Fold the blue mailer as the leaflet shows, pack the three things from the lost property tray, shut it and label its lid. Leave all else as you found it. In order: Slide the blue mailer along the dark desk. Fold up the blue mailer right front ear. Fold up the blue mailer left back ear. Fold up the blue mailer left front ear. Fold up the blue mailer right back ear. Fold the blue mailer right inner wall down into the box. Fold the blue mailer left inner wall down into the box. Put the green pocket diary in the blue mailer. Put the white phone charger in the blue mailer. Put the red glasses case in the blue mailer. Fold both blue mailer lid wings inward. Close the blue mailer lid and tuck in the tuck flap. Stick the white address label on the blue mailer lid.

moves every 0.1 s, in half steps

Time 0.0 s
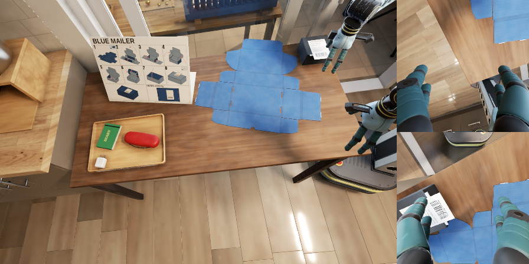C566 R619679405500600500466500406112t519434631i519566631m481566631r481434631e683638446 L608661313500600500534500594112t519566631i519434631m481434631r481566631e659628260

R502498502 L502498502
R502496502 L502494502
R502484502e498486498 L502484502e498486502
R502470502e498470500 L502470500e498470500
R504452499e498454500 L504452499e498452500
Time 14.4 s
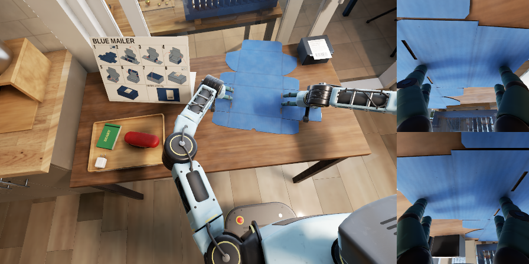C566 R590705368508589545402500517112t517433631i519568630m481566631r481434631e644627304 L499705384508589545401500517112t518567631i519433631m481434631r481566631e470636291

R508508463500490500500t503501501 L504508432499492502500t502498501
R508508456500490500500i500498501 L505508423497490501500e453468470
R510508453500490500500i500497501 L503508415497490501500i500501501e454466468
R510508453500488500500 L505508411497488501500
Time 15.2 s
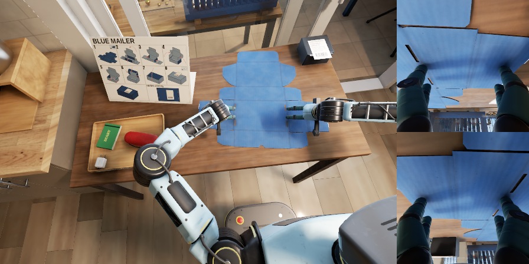C566 R592705353502589546400500503112t518433631i519568630m481566631r481434631e654624298 L500705357502589546400500504112t518567631i519434631m481434631r481566631e454626279

R508508450500488500500t503504500 L506508407497488501500e470490469
R508508450500490500500 L505508409497488501500e472494470
R506508451498490499500i500494503 L506508411498488499500e474494470
R506508451498490499500t502504502 L508508414498488499500
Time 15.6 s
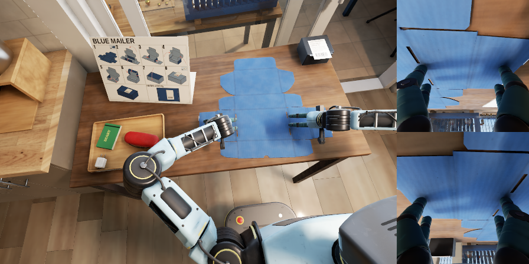C566 R593705345499589546400500496112t519433630i519568630m481566631r481434631e658625295 L501705342499589546400500497112t518567631i519434631m481434631r481566631e448625273

R504508455497490501500i500493503e523516482 L505508422498488499500i500502501
R505508460500492500500e525520483 L506508430498490499500
R504510468500492500500t501504502i500493502 L504508442498492499500t502497501
R504510474i500493502 L504508455498494499500
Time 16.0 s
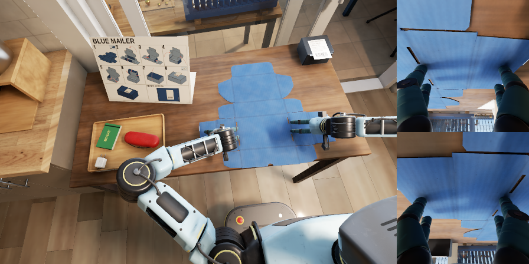C566 R594705340496589546400500491112t519433630i519567631m481566631r481434631e663627292 L502705332496589546400500492112t518567631i519434631m481434631r481566631e445625269

Ri500493502 L501508471e494512494
Rt501505502i500492502 L501508484t502497501e495512496
R502510494498500499500
Ri500492503 L500508494500498500500t502497501
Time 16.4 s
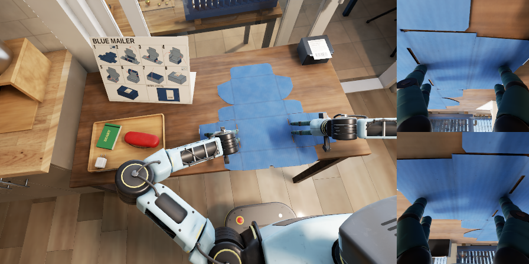C566 R594705338496589546400500490112t518433631i519567630m481566631r481434631e663627291 L502705329496589546400500491112t518566631i519433631m481434631r481566631e444626268

Li500503501
Rt502505503 Li500503502
hold
Rt502506502 Li500504502 B495500500
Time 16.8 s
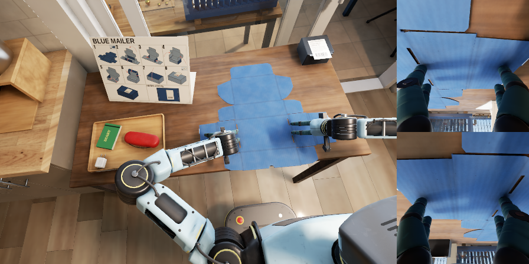C566 R594705338496589545400500490112t518433632i519567631m481566631r481434631e663627291 L502705329496589546400500490112t518566631i519433631m481434631r481566631e444626268

Ri500492503 Lt503497501 B483500500
B468500500
Rt503506502 B456500500
Ri500491503 Li500504501 B454501500
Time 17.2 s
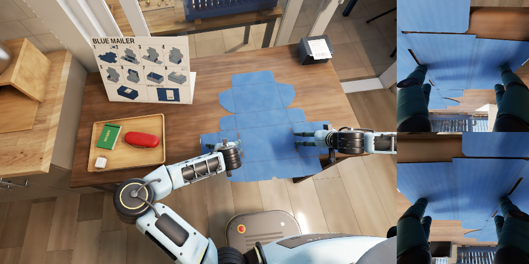C566 R596705323495589545401500490112t518434631i519566631m481566631r481434631e665627279 L504705314496589546400500491112t519566631i519434631m481434631r481566631e445626256

B462501500
B478500500
hold
Rt502503501i500494503 Lt501497501
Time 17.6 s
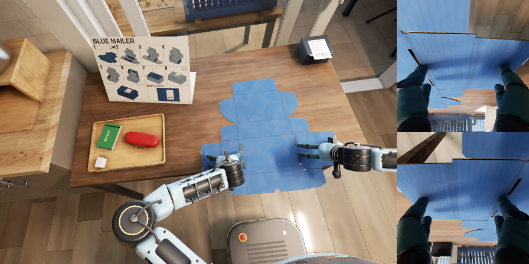C566 R596704314496589545401500490112t519435632i519564632m481566631r481434631e666627268 L505705305495589546400500490112t521566631i519434631m481434631r481566631e446626245

Lt500497502
Ri500494502
Rt500502501i500495502
Lt499496501
Lt498496501
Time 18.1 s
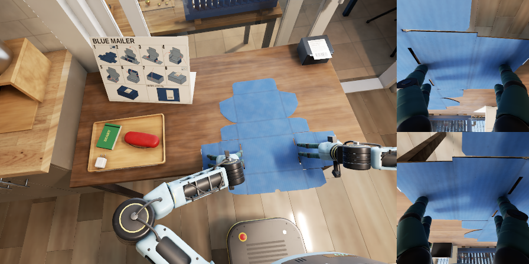C566 R596704315496589545401500490112t520435632i519565632m481566631r481434631e666627269 L505705305495589545401500490112t520567631i519434631m481434631r481566631e447626246

Rt500502500i500496501
Rt499501500
hold
Lt499496502
Ri500497501
R501502503500500500500 L501502503500500500500
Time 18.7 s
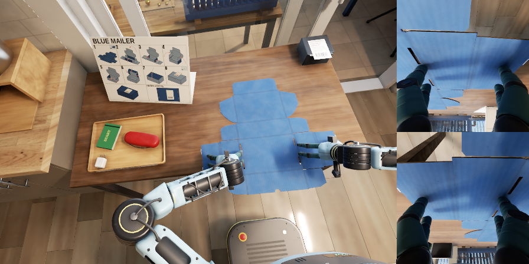C566 R596705315495589545400500490112t519435631i519565632m481566631r481434631e666627269 L504705305496589545400500490112t518566631i519434631m481434631r481566631e446626246

R499502502t499501501e510528495
Ri500498501e516558491 Lt500496501
Re520576485 Le498502499
R502502501t500501500e516578484 Lt501496501
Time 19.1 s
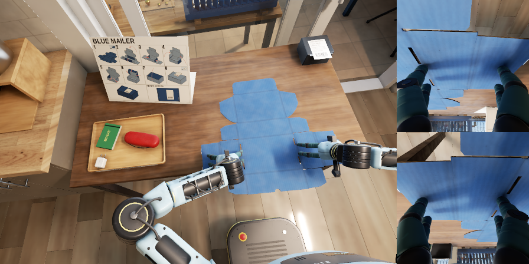C566 R596705315495590544401500490112t518434632i519564632m481566631r481434631e668634267 L505705306496589545400500490112t518565631i519435631m481434631r481566631e446626246

Ri500499500e512576483 Lt501497501
Ri500500499e509580480 Li500502501
Re503580480
Ri500501500e499578478
